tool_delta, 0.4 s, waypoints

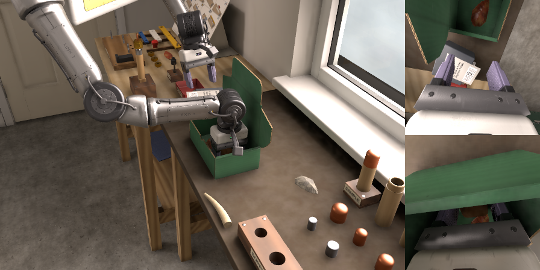R 68 720 911, -1 100 0, -94 0 -35, 63. L -10 569 1099, 17 95 -25, -93 7 -37, 65. Base. Camera 738, -1 58 82, 100 1 0

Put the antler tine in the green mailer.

R505502438500500500504 L500500500 B500500500
